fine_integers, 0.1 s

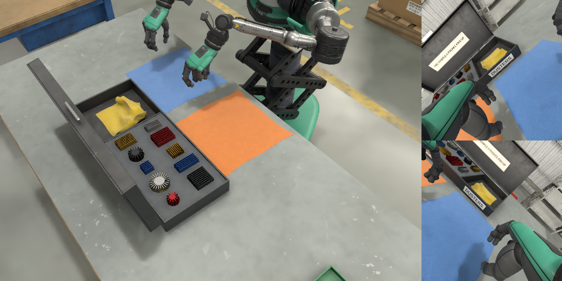R 577 -100 98, 0 0 -100, 98 19 0, 42, tips 15 19 125, 24 75 126, 7 76 125, -10 40 66, -22 39 60. L 582 147 91, 0 1 -100, -99 11 1, 42, tips 15 -18 124, 24 -75 125, 6 -75 125, -10 -40 66, -22 -39 60. Base. Camera 1173 1021 1003, -38 -52 -76, -79 61 -2
57724,-10027,9786,-19963,-24224,-68,4165,1478,1873,12470,2360,7515,12562,654,7561,12535,-989,4002,6589,-2154,3870,5961,58230,14729,9085,-20957,23353,174,4178,1500,-1843,12414,2411,-7522,12529,644,-7521,12544,-990,-4009,6611,-2176,-3880,5977,0,0,0

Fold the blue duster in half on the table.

58076,-11468,8039,-21405,-22960,-67,4192,1497,1934,12469,2356,7453,12559,650,7568,12531,-994,3994,6589,-2128,3867,5959,58526,12678,7138,-21831,22484,64,4177,1509,-1830,12416,2408,-7528,12527,641,-7527,12541,-995,-4008,6623,-2155,-3875,5972,5,4,1
